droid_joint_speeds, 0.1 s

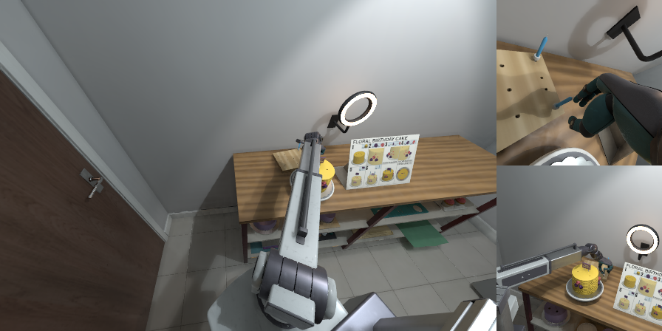R joints 49 87 199 -23 -56 27, 524 -615 932, -13 -3 -99, 33 -94 -1, 28, tips 15 26 122, 24 69 123, 6 69 123, -9 31 78, -19 32 70. Torso joints 673. Base. Camera 25 131 1655, 62 -33 -71, -47 -88 0

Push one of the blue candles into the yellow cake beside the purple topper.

[-0.04, -0.06, 0.014, -0.07, 0.02, 0.11, 0.70, 0.000, 0.000, 0.000, 0.000, 0.000, 0.000, 0.000, 0.000, 0.000, 0.000, 0.000, 0.000, 0.000, 0.000, 0.000, 0.000, 0.000, 0.000, 0.00]
